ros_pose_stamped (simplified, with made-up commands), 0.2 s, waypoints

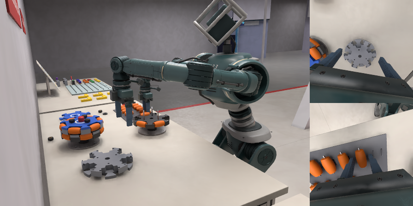R 373 -373 28, 0 1 -100, -25 97 1, 42. L 543 188 174, 1 -1 -100, -27 96 -1, 110. Base. Camera 587 1139 480, -17 -95 -26, -98 19 -4
right_pose: {position: {x: 0.3734, y: -0.3728, z: 0.0279}, orientation: {x: 0.126, y: -0.992, z: -0.004, w: 0.001}}
right_gripper: {position: 0.0415}
left_pose: {position: {x: 0.5426, y: 0.1884, z: 0.1740}, orientation: {x: -0.137, y: 0.990, z: -0.004, w: 0.006}}
left_gripper: {position: 0.1100}
base: {forward: 0.0000, left: 0.0000, turn_left: 0.000}

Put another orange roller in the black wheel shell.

right_pose: {position: {x: 0.3733, y: -0.3728, z: 0.0179}, orientation: {x: 0.126, y: -0.992, z: -0.003, w: 0.000}}
left_pose: {position: {x: 0.5424, y: 0.1885, z: 0.1741}, orientation: {x: -0.137, y: 0.990, z: -0.004, w: 0.006}}
base: {forward: 0.0002, left: 0.0001, turn_left: 0.000}
